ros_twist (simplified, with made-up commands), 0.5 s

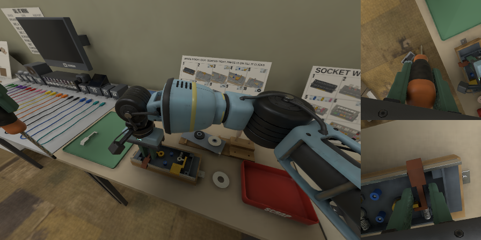R 474 91 51, 0 0 -100, 35 94 0, 24. L 405 299 304, 1 0 -100, 50 -86 1, 29. Base. Camera 224 -4 418, 76 -4 -65, -5 -100 0

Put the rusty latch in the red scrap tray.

right_twist: {linear: {x: 0.000, y: 0.000, z: 0.000}, angular: {x: 0.00, y: -0.01, z: 0.00}}
right_gripper: {position: 0.000}
left_twist: {linear: {x: 0.000, y: 0.000, z: 0.000}, angular: {x: 0.00, y: 0.00, z: 0.00}}
left_gripper: {position: 0.000}
cmd_vel: {linear: {x: 0.000, y: 0.000}, angular: {z: 0.000}}
